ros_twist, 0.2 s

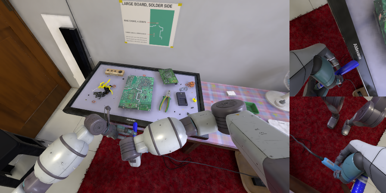R 420 39 521, 64 -9 -76, -75 11 -65, 13, tips 20 42 153, 31 75 154, 6 76 155. L 486 74 613, -3 -92 -38, -4 -38 92, 19, tips 22 -37 153, 29 -76 154, 5 -75 154. Base. Head 0 52. Camera 230 0 1315, 62 0 -78, 0 -100 0

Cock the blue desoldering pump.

right_twist: {linear: {x: 0.060, y: -0.001, z: -0.004}, angular: {x: 0.00, y: 0.00, z: 0.00}}
right_gripper: {position: 0.000}
right_thumb: {thumb_x: 0.000, thumb_y: 0.000, thumb_z: 0.000}
right_index: {index_x: 0.000, index_y: 0.000, index_z: 0.000}
right_middle: {middle_x: 0.000, middle_y: 0.000, middle_z: 0.000}
left_twist: {linear: {x: 0.049, y: 0.000, z: 0.005}, angular: {x: -0.01, y: 0.05, z: 0.00}}
left_gripper: {position: 0.004}
left_thumb: {thumb_x: 0.000, thumb_y: 0.000, thumb_z: 0.000}
left_index: {index_x: 0.000, index_y: 0.000, index_z: 0.000}
left_middle: {middle_x: 0.000, middle_y: 0.000, middle_z: 0.000}
cmd_vel: {linear: {x: 0.000, y: 0.000}, angular: {z: 0.00}}
head: {pan: 0.00, tilt: 0.00}
